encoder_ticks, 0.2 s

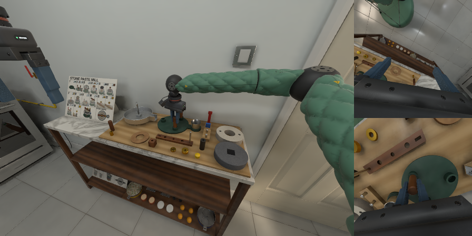R joints 105 23 -100 101 -77 84 -74, 728 55 86, 0 -1 -100, 50 87 0, 21. L joints 156 74 -108 135 136 -110 66, 376 346 354, 0 0 -100, 0 100 0, 110. Torso joints 444. Camera 149 9 447, 86 5 -51, 6 -100 0
3248,2311,915,3200,1168,3005,1206,21,3822,2893,824,3579,3592,802,2796,110,444

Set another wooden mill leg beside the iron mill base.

3245,2311,913,3201,1164,3001,1207,0,3822,2892,824,3579,3592,802,2796,110,444
